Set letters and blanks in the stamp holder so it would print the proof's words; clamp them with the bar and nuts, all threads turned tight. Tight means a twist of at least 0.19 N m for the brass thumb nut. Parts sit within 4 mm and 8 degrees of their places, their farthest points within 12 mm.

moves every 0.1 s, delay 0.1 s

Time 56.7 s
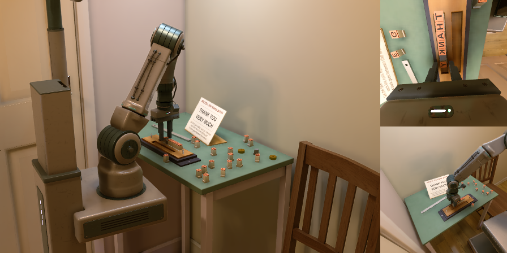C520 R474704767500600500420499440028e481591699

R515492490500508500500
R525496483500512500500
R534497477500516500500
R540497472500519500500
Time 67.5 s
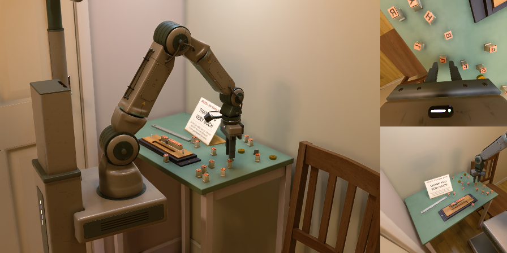C520 R538703715500600500474500597028e486584675

hold
R500500500500500500500
R500503500
R501509500
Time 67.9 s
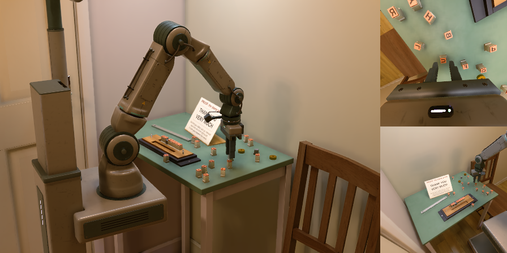C520 R538703715500600500474500597028e486584675

R501514500
R501516500500499500500
R500515500
R500512500
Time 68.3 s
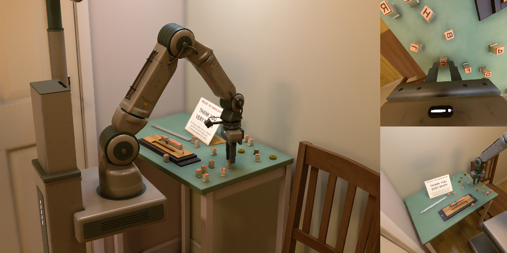C520 R538709715500600500474500596028e489586676

R500507500
hold
hold
hold
R501500500500500500484
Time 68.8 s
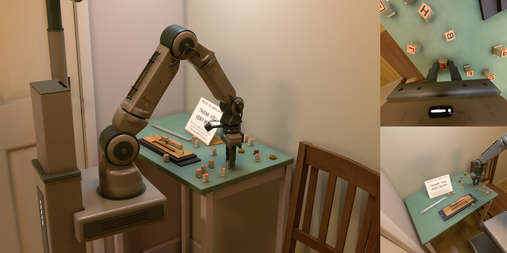C520 R538712715500600500473500596028e491588677

hold
hold
hold
R500495500
R499488500
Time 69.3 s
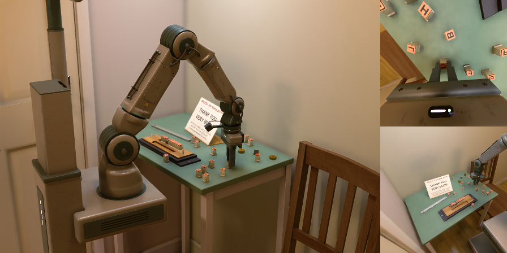C520 R538712715500600500473500596015e491588677

R499480500
R500474500
R497476502500498500500
R491485507500493500500
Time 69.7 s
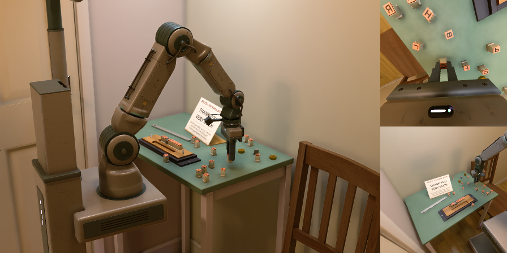C520 R538703715500600500473500596015e485584675

R483493515500486500500
R475496522500480500500
R468497527500475500500
R464497530500471500500
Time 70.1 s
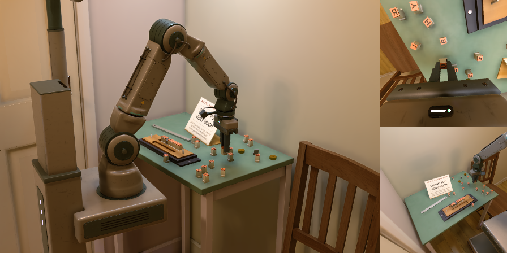C520 R531700721500600500456500590015e482582675

R463497532500469500500
R462497532500469501500
R463498532499470501500
R463500532500470500500
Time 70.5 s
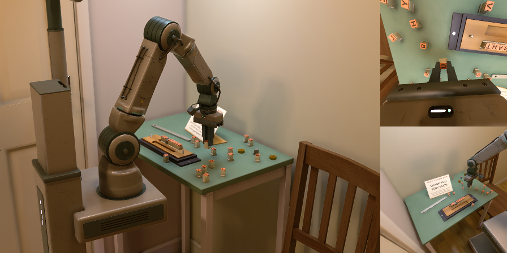C520 R515698734500600500421500561015e478581678

R463500533500470500500
R462500532500470500500
R463500533500469500500
R463500532500469501500
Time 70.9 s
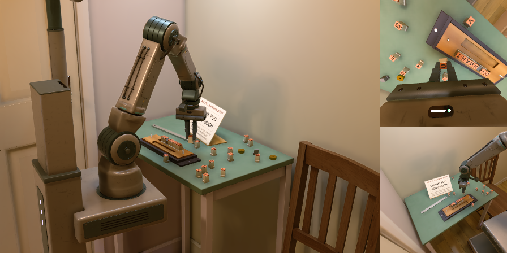C520 R499698748500600500402500521015e476583684

R463500532500470501500e505509517
R462501532500470500500e505510519
R464501531500471500500
R466501529500473500500
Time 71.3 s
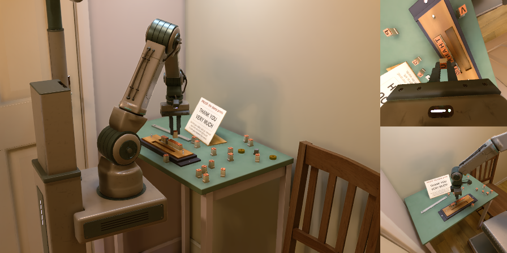C520 R482698762500600500403500475015e478586692

R472501524501477500500
R480501518501483500500
R488501511500490501500
R495501504
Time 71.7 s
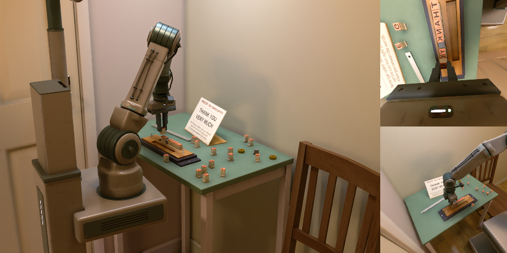C520 R470698773500600500417500444015e478590700

R499500501500499500500
hold
hold
R501505499
